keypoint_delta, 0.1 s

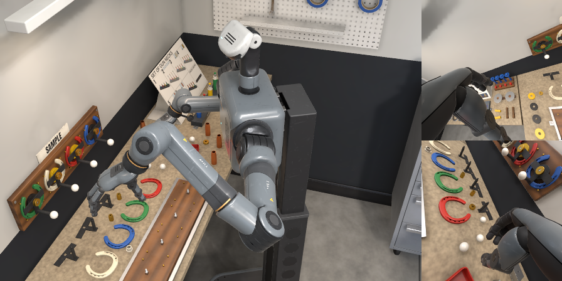R -248 1321 1653, -4 100 5, -92 -2 -39, 28, tips 17 25 123, 25 69 124, 6 69 125, -13 40 66. L -267 887 870, 0 100 0, 99 0 14, 96, tips 17 13 122, 29 -106 123, 6 -107 125, -18 -107 121. Base. Camera 2318, -2 63 78, 100 3 0

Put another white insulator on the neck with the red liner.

R485502450494500504507501497t500500500i500500500m500499500r500500500 L499500499 B500500500
